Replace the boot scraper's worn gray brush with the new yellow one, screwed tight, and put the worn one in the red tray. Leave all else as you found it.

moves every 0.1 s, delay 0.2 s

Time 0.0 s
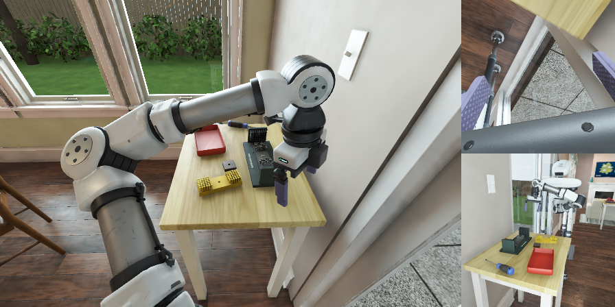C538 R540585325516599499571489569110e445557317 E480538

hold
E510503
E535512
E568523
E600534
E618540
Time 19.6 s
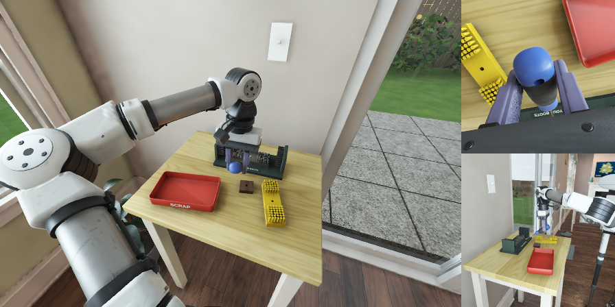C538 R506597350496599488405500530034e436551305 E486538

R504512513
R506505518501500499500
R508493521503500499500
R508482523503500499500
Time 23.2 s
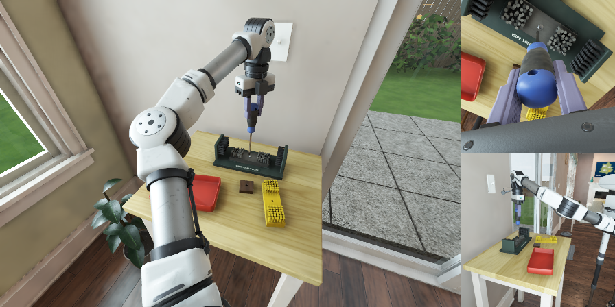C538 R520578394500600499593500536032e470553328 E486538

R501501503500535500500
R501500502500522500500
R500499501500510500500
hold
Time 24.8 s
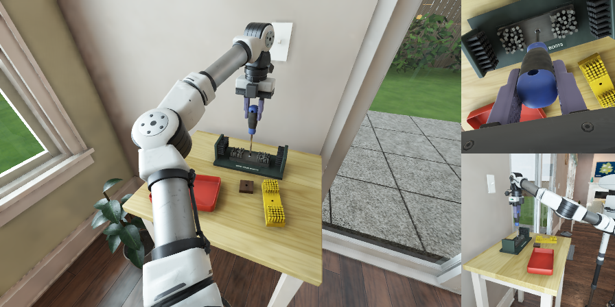C538 R520580396501600500593499463032e470555329 E486538

R501502500500476500490
R501503500500452500500
R501503500499441500500
R501503501499440500500
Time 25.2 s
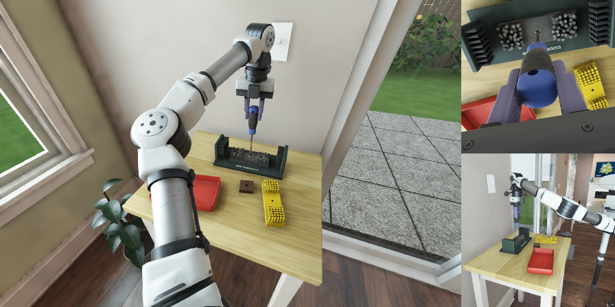C538 R521580395500600500599500484032e470554329 E486538

R501503501499440500500
R501503501499440500500
R501503501500440500500
R500503501500440500500
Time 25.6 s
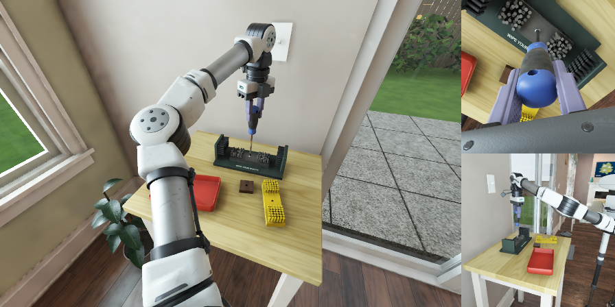C538 R521580396500600500570500572032e470552328 E486538

R500503501499440499500
R500503502499440499500
R500503502499440500500
R500503501499440500500
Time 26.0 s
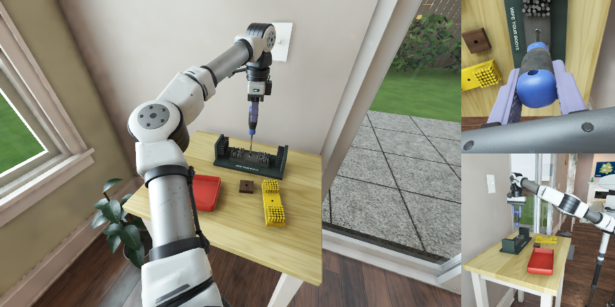C538 R521580396501600500502500600032e470550327 E486538

R499503501500440500500
R499503501500440500500
R499503501499440500500
R499503501499440499500
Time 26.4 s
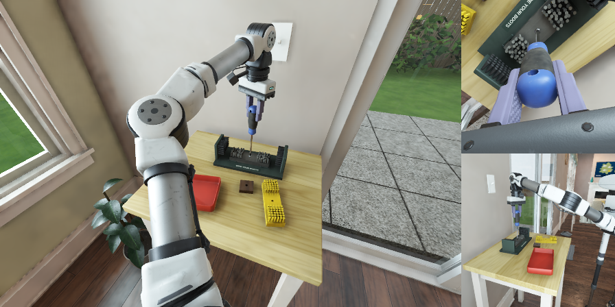C538 R521580397500600500419500559032e471546326 E486538

R499503500500440499500
R499503500500440500500
R499503500499440500500
R500503500499440500500e500500500
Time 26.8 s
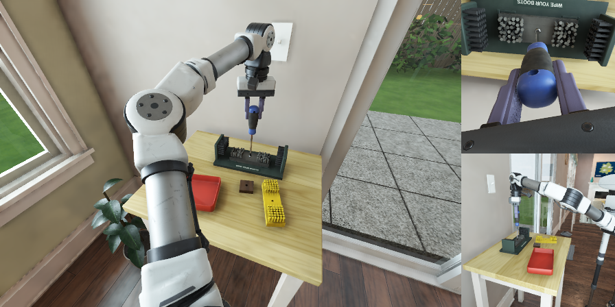C538 R520580397500600501401500488032e471544324 E486538

R500503500500440500500
R499503499500444499500
R499503500500464499500
R500503500500485500500
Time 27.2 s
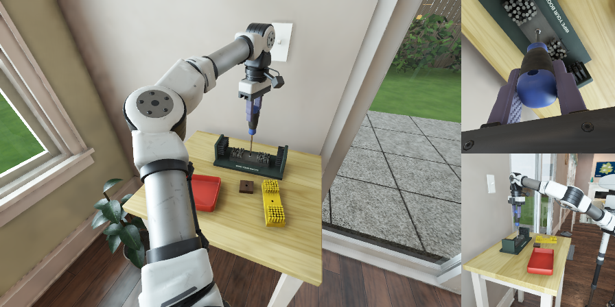C538 R520580396500600500444500417032e471543324 E486538

hold
hold
R500499501
R500496501500504500500
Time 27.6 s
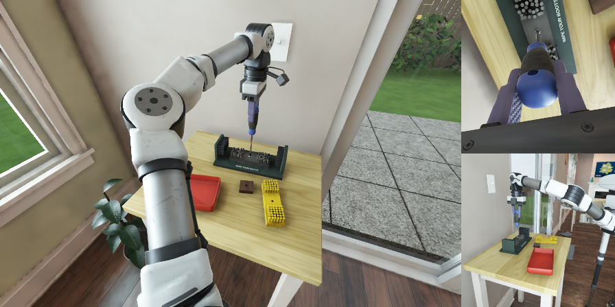C538 R520580396500600500463500407032e471541323 E486538

R501496501500524500500
R501497500500547501500
R501500501500558501500
R501500501500560500500
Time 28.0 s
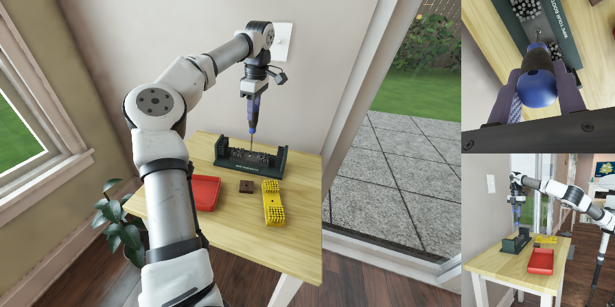C538 R520579396500600500435500424032e472542324 E486538

R501500500500560500500
R501500500500561500500
R501500500500561500500
R501500500501560500500
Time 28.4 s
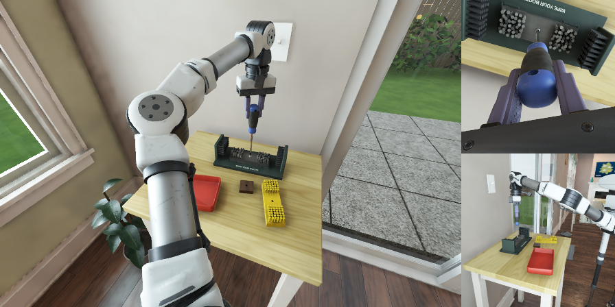C538 R521579397500600500400500490032e472545325 E486538

R501500499501560500500
R501500499500561501500
R501500499500561501500
R501500499500561500500
